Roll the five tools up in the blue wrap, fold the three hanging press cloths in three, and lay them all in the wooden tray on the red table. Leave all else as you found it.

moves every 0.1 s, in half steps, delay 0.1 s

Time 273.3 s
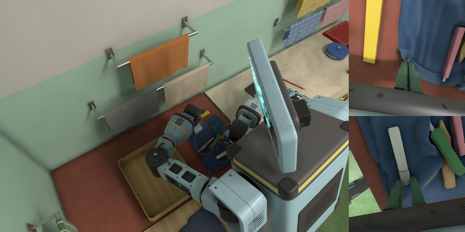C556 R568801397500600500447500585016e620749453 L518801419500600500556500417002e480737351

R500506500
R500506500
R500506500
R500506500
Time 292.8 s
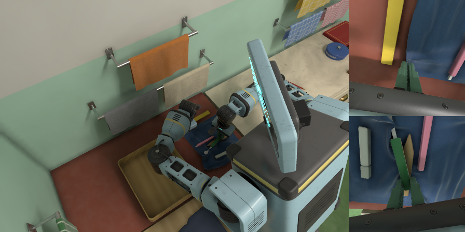C556 R556799416500600501425500566015e620741456 L511800426500600500553500415002e481736354

R504496496
R506496495
R506496495
R506498495
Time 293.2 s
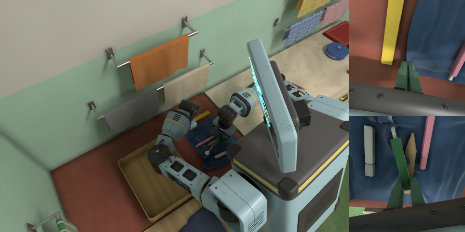C556 R557798415500600501425500566015e621741457 L511800426500600500553500415002e481736354

R506498495
R506498495
R508498495
R507498493
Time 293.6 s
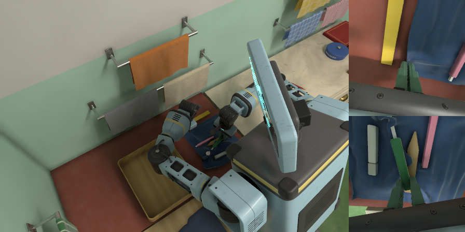C556 R558798414500600501425500566015e621741457 L511801426500600500553500415002e481736354

R507498493
R507498493
R509498491
R509500491
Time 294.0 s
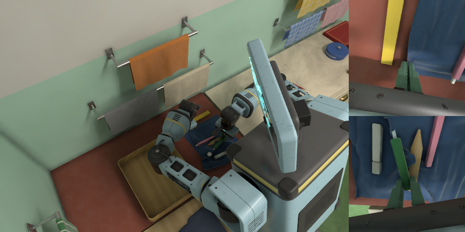C556 R560797412500600501425500566015e622742457 L511801426500600500553500415002e481736354

R507500493
R507498493
R509498491
R509500491
